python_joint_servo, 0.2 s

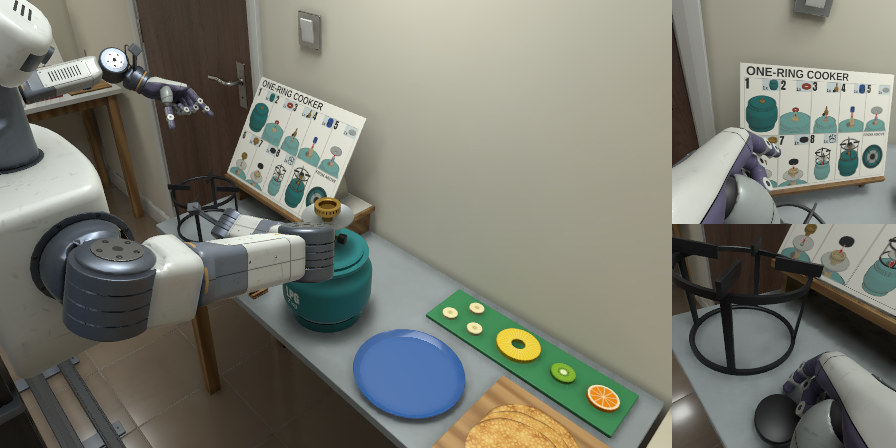R joints 70 -1 -109 80 -143 34 -90, 463 235 15, -22 39 -90, 87 50 0, 42, tips 15 8 124, 15 86 125, 6 44 74, -10 40 66, -21 39 60. L joints 29 88 -24 93 126 -51 12, 531 423 311, 6 -71 -71, -100 -8 0, 71, tips 15 12 123, 16 -104 124, 7 -43 74, -10 -40 66, -21 -39 59. Torso joints 660. Base. Camera -55 -733 820, 58 60 -56, 73 -69 2
right.servo_j([1.229, -0.019, -1.897, 1.393, -2.491, 0.587, -1.570])
right.gripper.move(0.042)
right.move_thumb(0.015, 0.008, 0.124)
right.move_index(0.015, 0.086, 0.125)
right.move_middle(0.006, 0.044, 0.074)
right.move_ring(-0.010, 0.040, 0.066)
right.move_little(-0.021, 0.039, 0.060)
left.servo_j([0.503, 1.543, -0.426, 1.630, 2.200, -0.882, 0.213])
left.gripper.move(0.071)
left.move_thumb(0.015, 0.012, 0.123)
left.move_index(0.016, -0.104, 0.124)
left.move_middle(0.007, -0.043, 0.074)
left.move_ring(-0.010, -0.040, 0.066)
left.move_little(-0.021, -0.039, 0.059)
torso.move(0.660)
base.move(0.000, 0.000, 0.000)

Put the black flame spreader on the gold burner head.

right.gripper.move(0.034)
right.move_thumb(0.015, 0.013, 0.124)
right.move_index(0.015, 0.080, 0.125)
right.move_little(-0.021, 0.039, 0.059)
left.servo_j([0.504, 1.542, -0.426, 1.629, 2.199, -0.884, 0.215])
left.move_index(0.016, -0.106, 0.124)
left.move_middle(0.007, -0.043, 0.075)
